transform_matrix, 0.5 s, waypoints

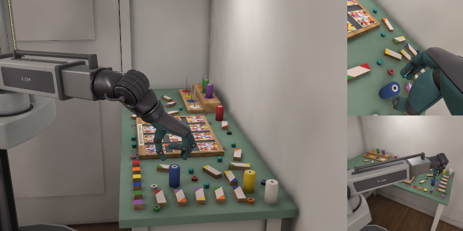R 653 -205 93, -1 0 -100, 92 40 -1, 42, tips 15 19 122, 24 75 123, 6 76 122, -9 32 79, -18 32 70. Base. Camera 814 -1173 557, -16 93 -34, 99 17 0
matrix: -0.402 0.916 -0.006 0.653 0.916 0.401 -0.003 -0.205 0.000 -0.007 -1.000 0.093; gripper: 0.042; thumb: 0.015 0.019 0.122; index: 0.024 0.075 0.123; middle: 0.006 0.076 0.122; ring: -0.009 0.032 0.079; little: -0.018 0.032 0.070
base: 0.000 0.000 0.000

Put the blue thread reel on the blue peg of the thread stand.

matrix: -0.401 0.916 -0.006 0.653 0.916 0.401 -0.003 -0.205 0.000 -0.007 -1.000 0.054; gripper: 0.041; ring: -0.009 0.031 0.078; little: -0.018 0.033 0.070
